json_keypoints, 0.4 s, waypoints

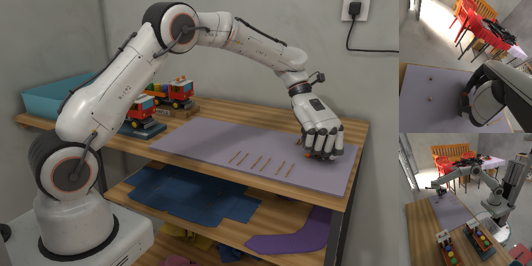R 615 -374 11, 0 0 -100, -53 -85 0, 0, tips 24 52 154, 26 81 157, 9 62 93, -14 58 83, -30 58 75. Base. Camera -258 -545 465, 76 51 -40, 55 -84 -3
{"arm": {"points": [615.5, -374.0, 131.0, 620.8, -365.1, 11.0, 610.2, -382.1, 11.0], "thumb": [24.4, 52.1, 153.8], "index": [25.7, 81.2, 156.7], "middle": [8.8, 61.6, 92.8], "ring": [-13.6, 58.2, 82.6], "little": [-30.2, 57.6, 74.9]}, "base": [0.0, 0.0, 0.000]}

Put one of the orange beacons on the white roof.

{"arm": {"points": [614.8, -373.8, 141.6, 620.2, -364.8, 21.6, 609.5, -381.9, 21.6], "thumb": [24.8, 55.5, 152.3], "index": [26.3, 77.4, 155.1], "middle": [8.8, 63.3, 88.8], "ring": [-14.6, 60.6, 79.8], "little": [-30.2, 58.8, 72.8]}, "base": [0.0, -0.2, 0.000]}
